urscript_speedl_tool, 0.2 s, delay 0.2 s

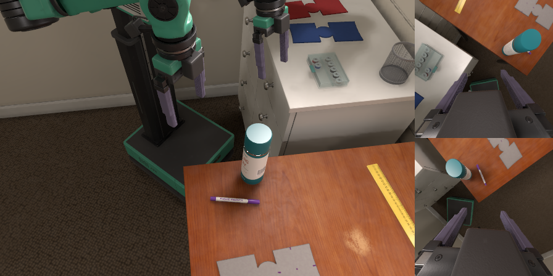R -56 468 412, 3 100 -1, -58 1 -81, 80. L 150 556 617, 15 97 -20, -70 -4 -71, 80. Camera 1575, -3 82 58, 100 3 0

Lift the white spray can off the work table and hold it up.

speedl(in_tool([0.061, -0.063, 0.001, 0.02, 0.14, -0.24]), a=5) # right
rq_move(0) # right
speedl(in_tool([-0.039, 0.086, 0.099, -0.16, 0.65, 0.26]), a=5) # left
rq_move(0) # left
